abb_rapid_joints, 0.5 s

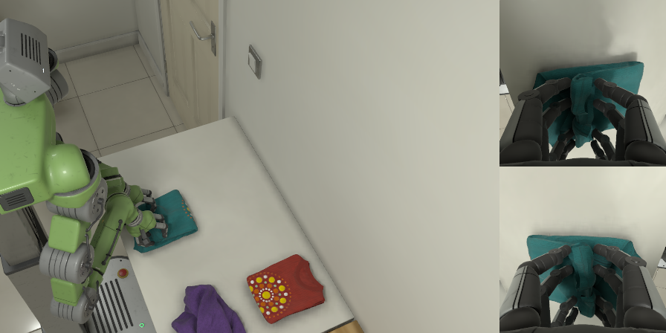R joints -50 -42 16 126 131 104 16, 273 -82 40, 38 0 -93, -93 0 -38, 33, tips 18 -25 146, 18 24 147, -18 25 147, -18 -25 146. L joints -60 -34 16 122 124 113 21, 269 30 39, 37 0 -93, 93 0 37, 33, tips 19 25 146, 18 -25 146, -18 -25 146, -18 25 146. Torso joints 738. Base. Camera 91 -1032 1658, 29 53 -79, 90 -43 5
T_ROB_R: MoveAbsJ [-49.7,-42.3,16.3,126.4,130.6,104.0,16.1], vmax, fine, tool0;
T_ROB_R: g_MoveTo 32.9;
T_ROB_R: Set_thumb [18.2,-24.6,146.3];
T_ROB_R: Set_index [18.4,24.3,146.6];
T_ROB_R: Set_middle [-18.4,24.9,146.9];
T_ROB_R: Set_ring [-18.4,-24.8,146.1];
T_ROB_L: MoveAbsJ [-60.3,-34.5,16.3,122.0,124.1,112.7,20.8], vmax, fine, tool0;
T_ROB_L: g_MoveTo 33.2;
T_ROB_L: Set_thumb [18.7,24.5,146.5];
T_ROB_L: Set_index [18.4,-24.7,146.1];
T_ROB_L: Set_middle [-18.4,-24.9,146.3];
T_ROB_L: Set_ring [-18.4,25.3,146.2];
Set_torso [738.2];
Set_base [0.0,0.0,0.0];

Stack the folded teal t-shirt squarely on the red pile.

T_ROB_R: MoveAbsJ [-43.8,-40.9,19.3,124.7,132.8,111.7,6.0], vmax, fine, tool0;
T_ROB_R: g_MoveTo 12.8;
T_ROB_R: Set_thumb [18.2,-16.6,145.2];
T_ROB_R: Set_index [18.4,12.7,144.5];
T_ROB_R: Set_middle [-18.4,13.7,144.7];
T_ROB_R: Set_ring [-18.4,-13.0,144.0];
T_ROB_L: MoveAbsJ [-54.8,-33.1,18.9,120.2,126.7,119.6,11.7], vmax, fine, tool0;
T_ROB_L: g_MoveTo 15.2;
T_ROB_L: Set_thumb [18.7,16.5,144.4];
T_ROB_L: Set_index [18.4,-14.7,143.8];
T_ROB_L: Set_middle [-18.4,-14.9,143.7];
T_ROB_L: Set_ring [-18.4,14.5,143.6];
Set_base [0.2,0.2,0.0];
